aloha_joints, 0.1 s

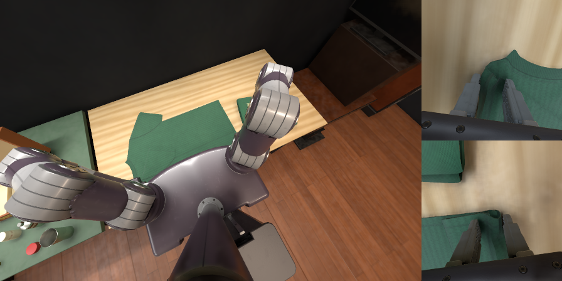R joints 45 13 84 104 0 -35 -134, 181 -309 25, 16 -15 -98, -99 -1 -16, 36. L joints 44 35 62 118 0 -48 -134, 180 304 24, 16 16 -97, 99 -2 16, 36. Torso joints 785. Base. Camera -9 -23 834, 32 -15 -93, -42 -91 0
[0.769, 0.614, 1.086, 2.060, 0.000, -0.844, -2.345, 0.39, 0.786, 0.235, 1.472, 1.817, -0.006, -0.607, -2.346, 0.38, 0.785, 0.000, 0.000, 0.000]

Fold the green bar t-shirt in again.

[0.797, 0.611, 1.063, 2.071, -0.002, -0.790, -2.373, 0.49, 0.808, 0.242, 1.446, 1.822, -0.001, -0.549, -2.374, 0.49, 0.785, 0.000, 0.000, 0.000]
